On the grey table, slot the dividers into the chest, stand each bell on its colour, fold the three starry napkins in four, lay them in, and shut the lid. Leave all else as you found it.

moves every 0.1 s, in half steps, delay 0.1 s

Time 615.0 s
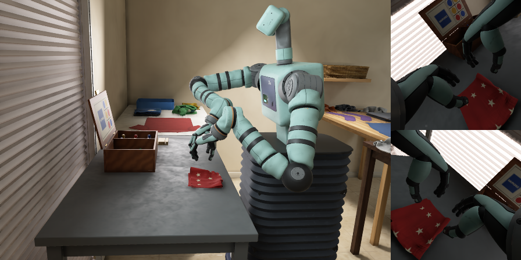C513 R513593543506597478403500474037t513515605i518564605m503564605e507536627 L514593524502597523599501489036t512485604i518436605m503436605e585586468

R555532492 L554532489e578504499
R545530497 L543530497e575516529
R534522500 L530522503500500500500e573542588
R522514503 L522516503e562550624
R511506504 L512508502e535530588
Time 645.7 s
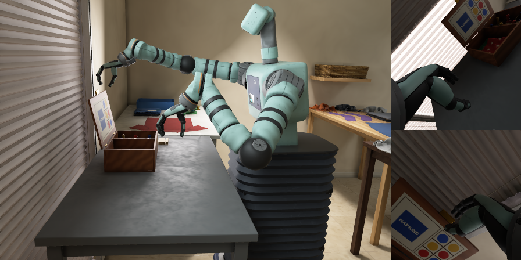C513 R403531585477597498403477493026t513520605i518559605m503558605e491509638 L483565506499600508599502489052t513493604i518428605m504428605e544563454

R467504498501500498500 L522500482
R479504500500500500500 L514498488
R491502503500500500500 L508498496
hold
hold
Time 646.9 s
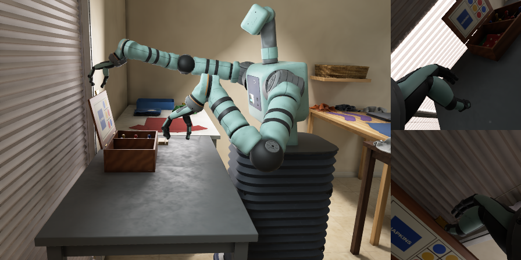C513 R396532585479598499403479493026t513520605i518559605m503558605e490509626 L487565502499600507599501489052t513493604i518428605m504428605e551563450

hold
R503502503
R503508503499500497500
R501514503499500496500
R499518502
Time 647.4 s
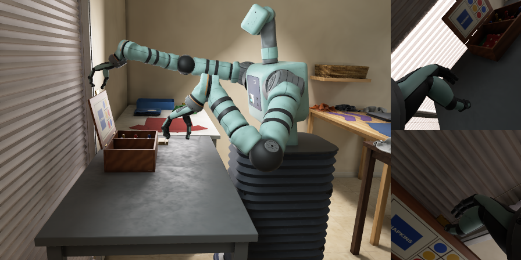C513 R396534585480598498402480493026t513520605i518559605m503558605e490509626 L487565502499600507599501489052t513493604i518428605m504428605e551563450

R499520502501500498500
R501518504501500496500
R503512503
R504506501
hold
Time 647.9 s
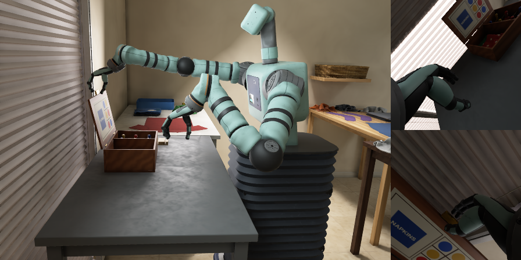C513 R395539585483598499402483492026t513520605i518559605m503558605e490512623 L487565502499600507599501489052t513493604i518428605m504428605e551563450

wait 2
Rt500506500i500496500m500495500
hold
Rt500506500i500496500m500495500
Rt500505500i500496500m500495500
Rt500505500i500496500m500495500
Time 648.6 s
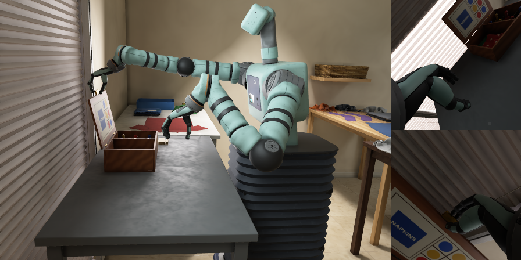C513 R395539585483598499402483492017t513525605i518555605m503554605e490512623 L487565502499600507599501489052t513493604i518428605m504428605e551563450

Rt500505500i500496500m500495500
Rt500505500i500495500m500495500
Rt500501500i500495500m500495500
Rt500500499i500495500m500494500
Ri500495500m500500499
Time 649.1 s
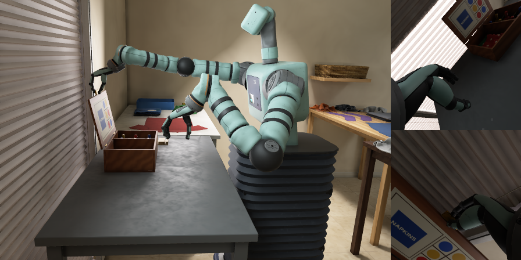C513 R395539585483598499402483492005t513530605i518548605m503547606e490512623 L487565502499600507599501489052t513493604i518428605m504428605e551563450

Ri500495500
Rt500504499i500499499m500497498
Rt501509498i499496498m500494499
Rt501514496i499494497m500493498
Ri499493497
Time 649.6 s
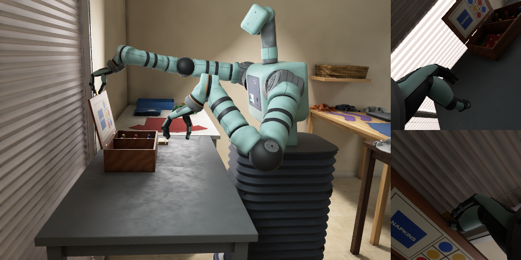C513 R395539585483598499402483492003t513530605i518546605m503545606e490512623 L487565502499600507599501489052t513493604i518428605m504428605e551563450

hold
Rm501493497
R505496504
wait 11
R505496504
hold
hold
R509494505497502501500
R517494505497502503500m501492496
R525492506498500506500
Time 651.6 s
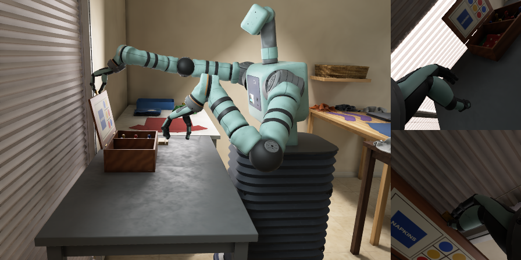C513 R396539585482598498402482493002t513531605i517545605m503545606e490512627 L487565502499600507599501489052t513493604i518428605m504428605e551563450

R532492506500500508500
R538492506499500510500e504502554
R542494507499500510500
R544494505498500512500
R546496506498500512500
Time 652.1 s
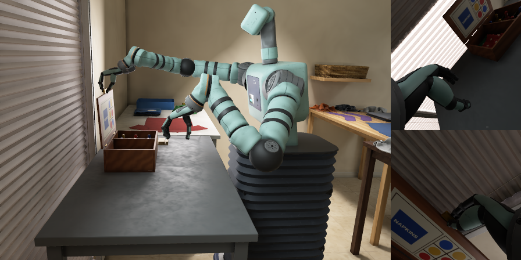C513 R406538586472596498404471493002t513530605i517545605m504545606e492513643 L487565502499600507599501489052t513493604i518428605m504428605e550563450

R548498507498500512500
R548500507498500512500
R546502506498500512500i500495498
R544504505498500512500
R544504505499500510500
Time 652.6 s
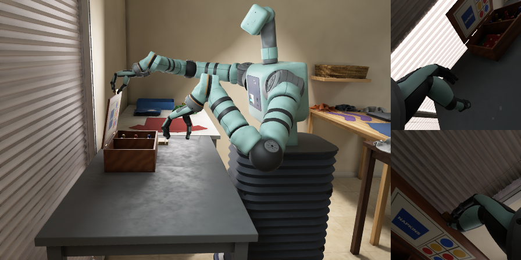C513 R418539587460592496409460494002t513530605i518545605m504544606e495516654 L487565502499600507599501489052t513493604i518428605m504428605e550563450

R544506505499500510500e511506526
R544508505500500513500e510508522
R545510503500500513500e510514522
R545512503498500512500e509516518
R542514505498500512500
